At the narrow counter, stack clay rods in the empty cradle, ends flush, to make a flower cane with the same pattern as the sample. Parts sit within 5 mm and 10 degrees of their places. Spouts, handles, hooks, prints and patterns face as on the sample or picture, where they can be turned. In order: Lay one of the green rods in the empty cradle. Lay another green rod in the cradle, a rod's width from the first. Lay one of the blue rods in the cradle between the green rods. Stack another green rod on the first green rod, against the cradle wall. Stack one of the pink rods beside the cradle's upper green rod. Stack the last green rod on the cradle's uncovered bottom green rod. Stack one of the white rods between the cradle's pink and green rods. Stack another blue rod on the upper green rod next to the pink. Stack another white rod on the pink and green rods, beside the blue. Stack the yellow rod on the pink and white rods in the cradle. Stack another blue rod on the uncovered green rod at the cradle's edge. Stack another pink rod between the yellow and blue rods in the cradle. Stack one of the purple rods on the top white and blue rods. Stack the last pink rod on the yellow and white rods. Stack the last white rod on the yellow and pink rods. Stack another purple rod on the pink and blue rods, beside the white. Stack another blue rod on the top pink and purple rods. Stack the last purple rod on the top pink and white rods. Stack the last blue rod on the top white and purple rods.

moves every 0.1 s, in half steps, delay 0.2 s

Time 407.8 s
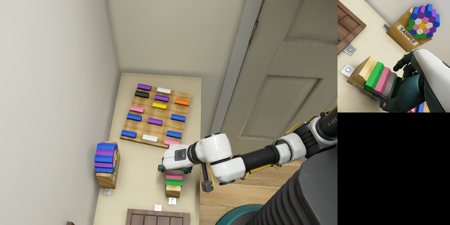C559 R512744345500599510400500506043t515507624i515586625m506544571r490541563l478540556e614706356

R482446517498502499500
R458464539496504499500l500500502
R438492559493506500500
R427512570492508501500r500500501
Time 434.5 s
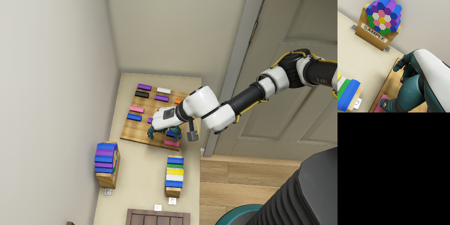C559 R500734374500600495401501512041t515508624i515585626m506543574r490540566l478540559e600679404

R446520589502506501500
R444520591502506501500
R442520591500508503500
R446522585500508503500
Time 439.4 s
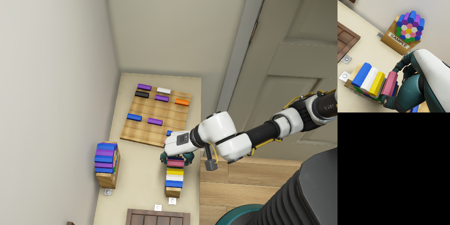C559 R513733348500600495400500506032t515515624i515578625m506545565r490542557l478541552e612700376

R501498496
R500502497
R500518497
R498534499
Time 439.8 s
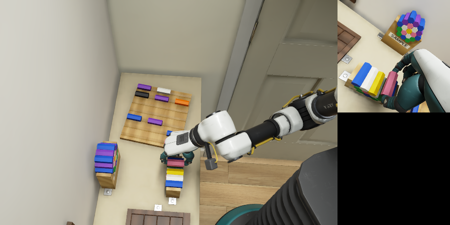C559 R513733348500600494400500506032t515515624i515578625m506545565r490542557l478541552e612700376

R498536499
R500524497t500506500i500494500
R500510497t500502500i500498500
Rt500499500i500501500
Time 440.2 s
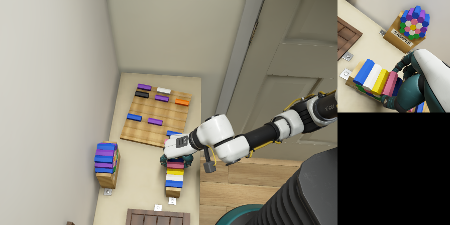C559 R513739348500600494400500506032t515515624i515578625m506545565r490542557l478541552e613701373

Rt500497500i500503500
Rt500495500i500505500
Rt500494500i500506500m500499504r500499504l501498502
Rt500496500i500504500m500500506l501498503
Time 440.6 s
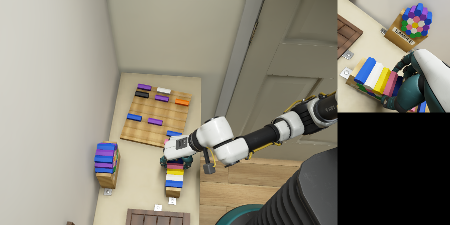C559 R513740348500600494400500506034t515513624i515580626m506545565r490542557l478541552e613702373

Rm500500506l500499506
Rm500500506r500500502l500500504
R501488498r500500502l500500503
R500474500l500500502
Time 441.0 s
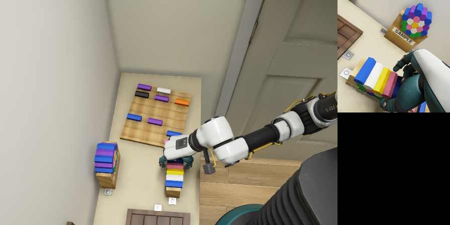C559 R513740348500600494400500506042t515508624i515585626m506544570r490541561l479539555e613702373

R497456508r500500502
R492448521500502500500r500500502
R481468548500506500500
R472498574500508500500r500500502
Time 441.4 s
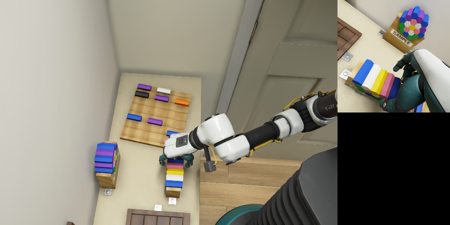C559 R512734349500600494400500506042t515508624i515585626m506544574r490541564l478539559e611699379

R468518589501508498500
R469526592500508500500r500499501
R468528589500508500500
R468528586502508501500
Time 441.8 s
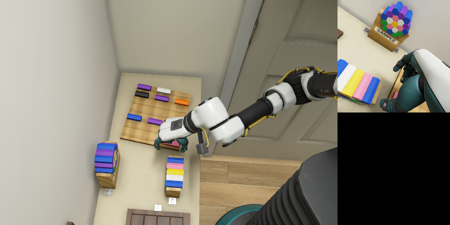C559 R508733362500600495401500510042t515508624i515585626m506544574r490541566l478539559e606688395

R467528588502508501500
R468528589502510501500
R472526581500508500500
R476524569500506500500
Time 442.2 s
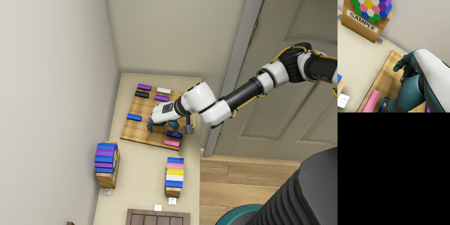C559 R501740381499600495401500516042t515508624i515585626m506544574r490540566l478539559e602677405

R482522551502506501500
R488518533
R495510514
hold
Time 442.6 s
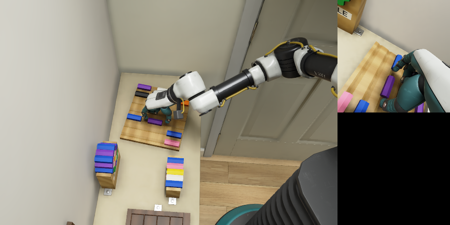C559 R496746397499600495402500521042t515508624i515585626m506544574r490540566l478539559e598676405

hold
hold
R501514498
R501530498t500505500i500496500
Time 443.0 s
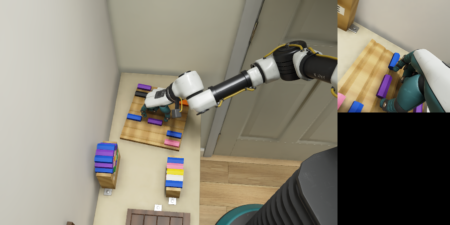C559 R495747398499600495402500521042t515508624i515585626m506544574r490540566l478539559e597677405

R500534497
R500524497i500496500
R500512497t500504500i500496500
Ri500495500
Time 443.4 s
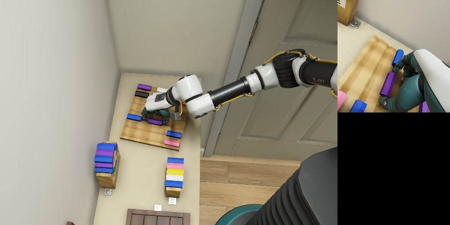C559 R495753398499600495402500521036t515512624i515582626m506544574r490540566l478539559e598681401

R500498500t500503500i500495500
R500496500t499500500i500499500
R501486498t500505499i500495499m500500499r500500499l501500499
R501472496t500507499i501493499m500500497r500500497l501500497
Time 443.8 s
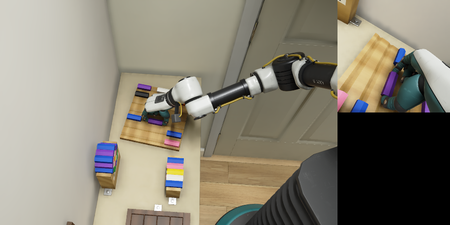C559 R495754398499600495402500521033t515513624i515579626m506544574r490540566l478539559e597683400

R505456484t501509499i501492499
R510446467500498500500m500500497r500500497
R516446439500496500500m500500497r500500497l500500498
R522454417500494500500m500500497l500500498
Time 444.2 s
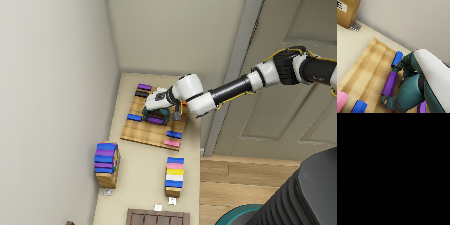C559 R496748396498600495402500521032t515514624i515578625m506544571r491540563l479539557e598680403

R526460402500492500500m500500497r500500497l500500498
R527464400500492497500m500500497l500501498
R526466402500494497500
R526466402500494500500m500500497r499501498l500501498
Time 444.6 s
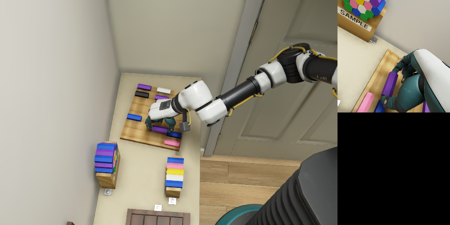C559 R501739378499600495401500516032t515514624i515578625m506544567r491540560l479540554e602681402

R524466401500492500500
R524466401500492500500
R524466401500492500500m500501500r500502499
R525466404500494500500
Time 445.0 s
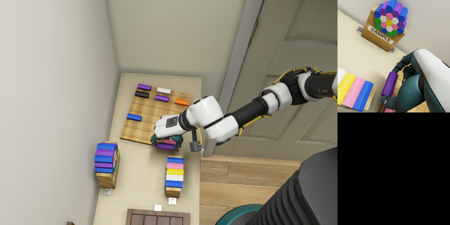C559 R506732358499600495401500511032t515514624i515578625m506544564r490541558l478541552e605694387

R523470410498494499500
R520480420498494499500
R515498444
R509512464501498498500
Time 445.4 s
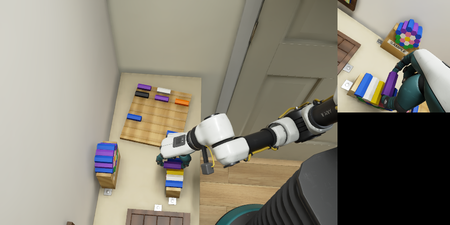C559 R510727342499600495400500508032t515514624i515578625m506545565r490542557l478541552e608704367

R504512485501498498500
hold
hold
R501498498
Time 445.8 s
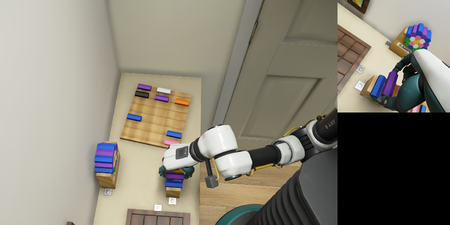C559 R512729336500600495400500506032t515514624i515578625m506545565r490542557l478541552e610707353

hold
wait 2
R500498497
hold
hold
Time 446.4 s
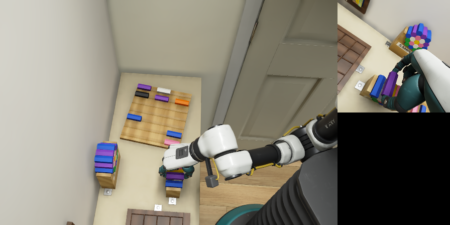C559 R512729336500600495400500506032t515514624i515578625m506545565r490542557l478541552e610707353

R500518497
R498534496
R500536497500502500500
R500522497t501506500i500494500
R501512498t500502500i500498500
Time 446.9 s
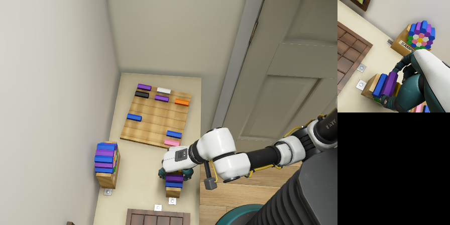C559 R512733335500600495400500506032t515514624i515578625m506545565r490542557l478541552e611707353

Rt500499500i500501500
Rt500497500i501503500
Rt500495500i500505500
R500498497t500494500i500506500m500499504r500499504l500499503
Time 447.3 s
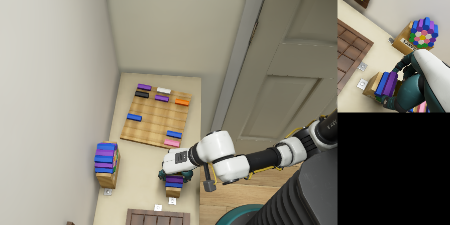C559 R512736336500600495400500506034t515513624i515579626m506545565r490542557l478541552e612707352

Rt500496500m500500506
Ri500502500m500500506
R500496497m500500505r500500502l500500502
R501484498m500499504r500500502
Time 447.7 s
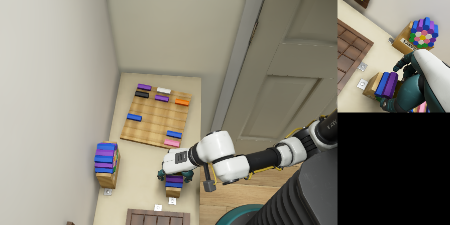C559 R512736335500600495400500506042t515508624i515585626m506544570r490541561l478540555e612707352

R501470498t500501500l500500502
R500448503r500500502
R499440514r500500502l501500502
R498464546500504500500r500500502
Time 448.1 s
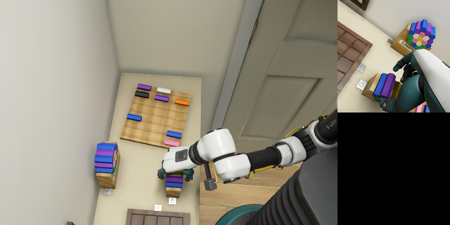C559 R512732336500600495400500506042t515508624i515585626m506543574r490541563l478540557e611707352

R498502579500508500500r500500502l501500502
R500532597500512500500
R498544599500512500500r500499501
R498550596500510500500
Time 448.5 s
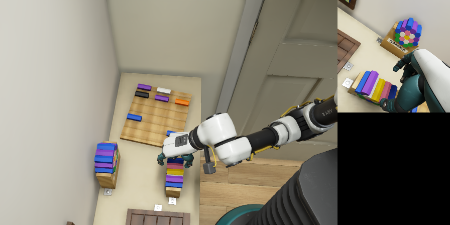C559 R512728347500600495401500510041t515508624i515585626m506543574r490541565l479540559e609703368

R498550593500510500500
R498550583500510500500
R497546570500508500500
R498542549502506501500
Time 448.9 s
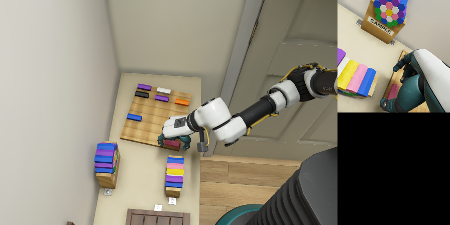C559 R511738367499600495402500518041t515508624i515585626m506543574r490540566l479540559e610689394

R500534527
R500520507
hold
hold
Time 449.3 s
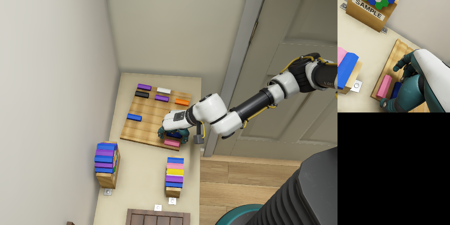C559 R511747376499600495402500521041t515508624i515585626m506543574r490540566l479540559e611684400

R500498497
hold
R500508497
R498524499
R500532497t500505500i500496500
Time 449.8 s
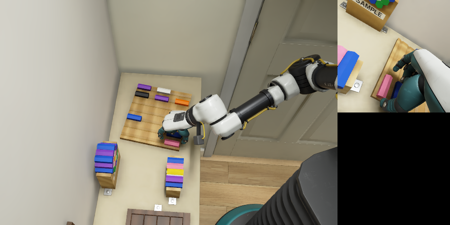C559 R511747376499600495402500521041t515508624i515585626m506543574r490540566l479540559e611685399

R501528498
R500518497t500505500i500496500
R498508499t500504500i500496500
Rt500504500i500495500
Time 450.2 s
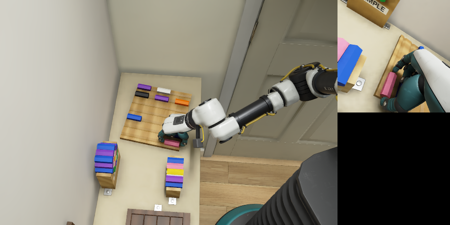C559 R511753376499600495402500521037t515511624i515583626m506543574r490540566l479540559e612689394

Ri500495500
R501492498t500501500i500498500
R501482498t500506499i500494499m500500498r500500498l500500498
R500464497m500500497r500500497
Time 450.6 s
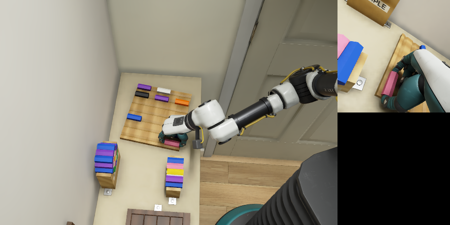C559 R511754376499600495402500521032t515514624i515579626m506543574r490540566l479540559e612689393

R499446494t500508499i500493499m500500497l500500497
R500430480500498500500i501492499m500500497r500500497
R502426457500496500500m500500497r500500497l501501498
R502432434498492499500t500508500m500500497l501501498
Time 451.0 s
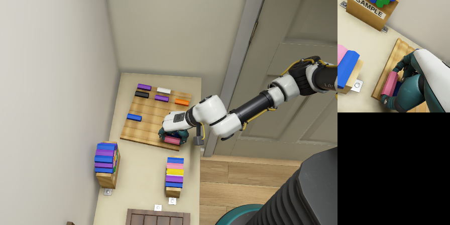C559 R511746376499600495402500521031t515515624i515579625m506544571r490540563l479540557e611685398

R502444417500490500500m500500497r500500497l500501498
R502454407501488498500
R503458402501488498500m500500497r500501498l500500498
R501460408500488500500
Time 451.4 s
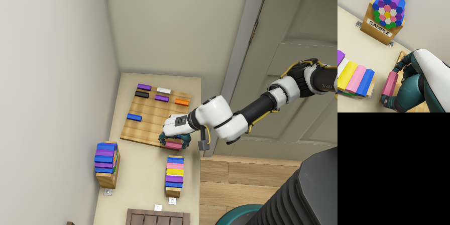C559 R512734363499600495401499516031t515515624i515578625m506544567r490540560l479541554e610687397

R501468416500490500500
R500484433500492500500t501508499m500501499r499501499l500501499
R502502454500494500500
R502512477
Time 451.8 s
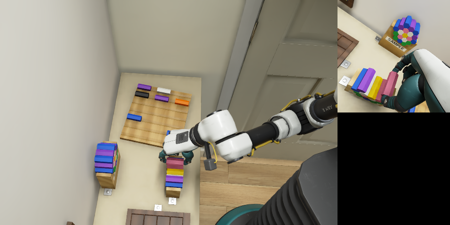C559 R512727343499600495400500507031t515515625i515578625m506544565r490541558l479541553e609704367

hold
R500500497
hold
hold
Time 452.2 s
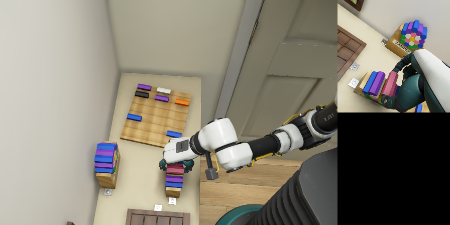C559 R512729341499600495400500506032t515515624i515578625m506545564r490542558l478542552e610705362

R500518497
R500534497500498500500
R501536498
R500522497t500506500i500495500
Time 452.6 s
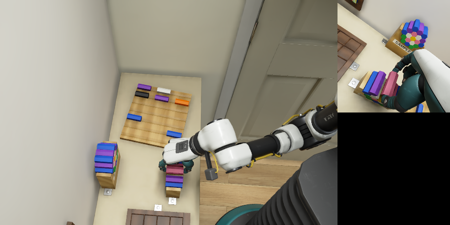C559 R512731341500600495400500506032t515515624i515578625m506545564r490542558l478542552e610705362

R500512497t500502500i500498500
Rt500499500i500501500
Rt500497500i500503500
Rt500495500i500505500
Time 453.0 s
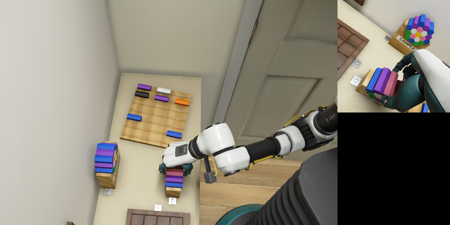C559 R512736341500600495400500505033t515514625i515579625m506545564r490542558l478542552e612705361

Rt500494500i500506500m500499504r500500502l500499502
Rt500496500i500504500m500499507l501497503
Rm500499507r500499506l500499503
R500496497m500500506
